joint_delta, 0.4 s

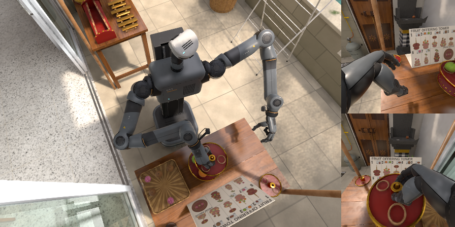R joints 59 49 -54 130 37 -80 109, 533 39 326, 12 54 -83, 98 -19 2, 27, tips 17 26 123, 26 70 125, 6 68 124, -14 43 57. L joints 69 123 -107 118 -8 15 141, 479 390 224, 15 -55 -82, -97 -24 -1, 66, tips 17 -5 124, 27 -88 125, 6 -88 125, -13 -40 66. Torso joints 625. Base. Camera 616 -182 1335, -36 8 -93, 29 96 -3

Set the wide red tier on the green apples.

R482503473497466524510485t503524493i499487496m500490496r500500500 L498501503500497501504501t499500500i500501500m500500500r500500500 T499 B500500500
